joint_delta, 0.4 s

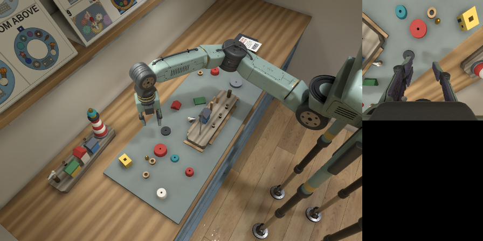R joints 8 100 -83 74 99 -100 -68, 749 297 125, -1 0 -100, 70 71 -1, 47. Torso joints 619. Base. Camera 320 730 977, 32 -48 -82, -84 -54 -1

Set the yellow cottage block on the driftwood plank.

R349485492320453500291500 B500500500
